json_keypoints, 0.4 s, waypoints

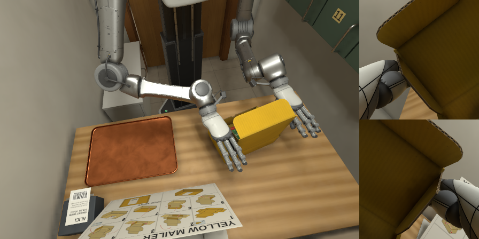R 612 -83 126, 42 3 -91, 90 4 42, 39, tips 30 105 101, 29 155 105, 5 166 110, -19 156 105. L 595 178 127, 41 1 -91, -91 -4 -41, 38, tips 30 -104 102, 28 -152 109, 5 -166 110, -19 -156 105. Base. Camera 807 -281 751, -52 11 -85, 32 94 -7
{"right": {"points": [560.9, -86.8, 234.6, 584.7, -84.3, 113.3, 638.5, -81.7, 138.5], "thumb": [30.4, 104.5, 101.2], "index": [29.1, 154.8, 104.7], "middle": [4.7, 165.7, 110.4], "ring": [-19.3, 156.1, 104.9]}, "left": {"points": [545.5, 176.5, 236.1, 568.7, 176.6, 114.8, 621.7, 179.1, 138.9], "thumb": [30.3, -104.2, 101.5], "index": [28.1, -151.5, 109.0], "middle": [4.8, -165.8, 110.0], "ring": [-19.2, -156.3, 104.8]}, "base": [0.0, 0.0, 0.000]}

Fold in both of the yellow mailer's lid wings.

{"right": {"points": [560.6, -80.1, 234.7, 584.6, -78.8, 113.5, 638.0, -76.2, 138.4], "thumb": [30.4, 104.5, 100.3], "index": [29.2, 154.5, 104.9], "ring": [-19.3, 155.7, 105.6]}, "left": {"points": [545.3, 170.3, 235.7, 569.0, 171.6, 114.4, 622.6, 174.0, 139.3], "thumb": [30.5, -104.0, 101.7], "index": [28.9, -155.5, 103.5], "middle": [4.8, -165.3, 110.0], "ring": [-19.1, -156.8, 105.0]}, "base": [0.0, -0.1, 0.000]}
